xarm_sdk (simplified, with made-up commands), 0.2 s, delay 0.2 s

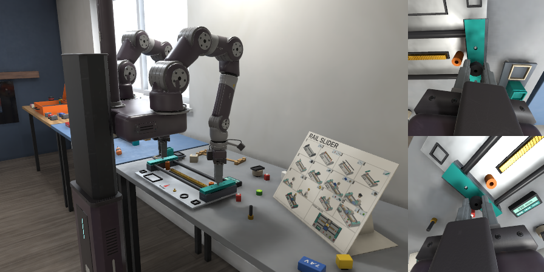R 284 -172 90, -1 1 -100, 54 84 0, 25. L 286 259 84, 0 0 -100, 21 98 0, 25. Base. Camera -498 -1096 567, 59 77 -24, 79 -61 -1
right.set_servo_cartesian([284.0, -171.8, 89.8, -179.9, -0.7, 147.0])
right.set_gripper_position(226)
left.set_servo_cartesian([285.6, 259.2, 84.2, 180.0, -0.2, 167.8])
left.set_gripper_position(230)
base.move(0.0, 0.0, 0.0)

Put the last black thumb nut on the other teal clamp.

right.set_servo_cartesian([284.6, -171.7, 81.0, -180.3, -0.7, 137.9])
right.set_gripper_position(4)
left.set_servo_cartesian([285.5, 259.0, 75.0, 179.6, -0.1, 158.7])
left.set_gripper_position(0)
base.move(0.0, -0.1, 0.0)
